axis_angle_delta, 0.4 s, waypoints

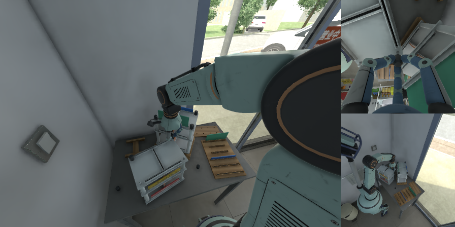R 400 64 290, 6 -4 -100, 82 -57 8, 15, tips 0 -16 146, 13 8 146, -14 7 146. Base. Camera 53 183 747, 72 -24 -65, -31 -95 0

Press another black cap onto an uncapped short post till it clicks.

position: 0.1 0.1 -0.5; rotation: -0.49 0.87 -0.07 0.8; gripper: 0.1; thumb: 0.0 2.3 -1.4; index: -2.6 -1.7 -1.9; middle: 2.7 -1.6 -2.0
